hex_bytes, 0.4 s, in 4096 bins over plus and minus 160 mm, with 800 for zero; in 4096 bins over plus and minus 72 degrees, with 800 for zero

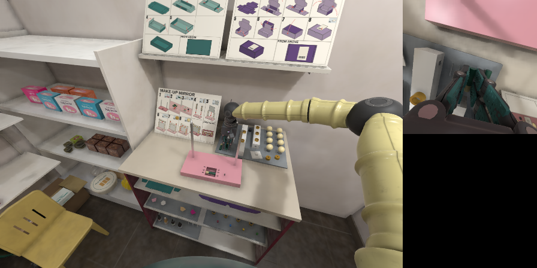R 153 633 679, 0 100 0, -95 0 30, 13. Base. Camera 676, 0 63 78, 100 0 0

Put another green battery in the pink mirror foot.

88D8276D08087FF980EBF800800800
